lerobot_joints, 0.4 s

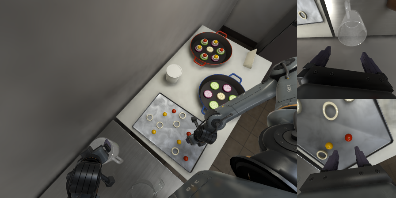R joints 41 70 -115 129 -29 -51 -47, 116 -284 1077, 0 0 -100, -19 -98 0, 51. L joints -19 -9 -7 144 -48 -105 47, 335 144 1291, 42 0 -91, 0 100 0, 94. Torso joints 787. Base. Head -35 69. Camera 206 -32 1894, 30 -21 -93, -57 -82 0
{"right_j1.pos": 41.3, "right_j2.pos": 70.0, "right_j3.pos": -114.6, "right_j4.pos": 129.3, "right_j5.pos": -29.3, "right_j6.pos": -51.3, "right_j7.pos": -46.5, "right_grip.pos": 54, "left_j1.pos": -19.0, "left_j2.pos": -8.8, "left_j3.pos": -7.3, "left_j4.pos": 143.7, "left_j5.pos": -48.4, "left_j6.pos": -105.4, "left_j7.pos": 46.6, "left_grip.pos": 100, "t1.pos": 786.8, "forward.pos": 0.0, "left.pos": 0.0, "turn_left.pos": 0.0, "pan.pos": -35.1, "tilt.pos": 68.5}

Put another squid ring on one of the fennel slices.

{"right_j1.pos": 38.2, "right_j2.pos": 48.2, "right_j3.pos": -108.8, "right_j4.pos": 125.8, "right_j5.pos": -52.6, "right_j6.pos": -59.9, "right_j7.pos": -16.0, "right_grip.pos": 54, "left_j1.pos": -19.1, "left_j2.pos": -8.9, "left_j3.pos": -7.3, "left_j4.pos": 143.7, "left_j5.pos": -48.4, "left_j6.pos": -105.4, "left_j7.pos": 46.7, "left_grip.pos": 100, "t1.pos": 786.8, "forward.pos": 0.1, "left.pos": 0.1, "turn_left.pos": 0.0, "pan.pos": -35.0, "tilt.pos": 68.5}
